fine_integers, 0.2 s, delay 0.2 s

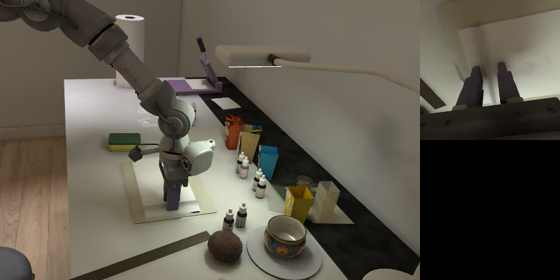R 596 -276 20, -1 0 -100, 3 100 0, 26. Camera 388 -983 591, 34 82 -47, 94 -33 10
59595,-27641,2024,-442,-31361,-32,2588

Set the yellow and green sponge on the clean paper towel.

58933,-24878,7421,-734,-31383,-24,3988
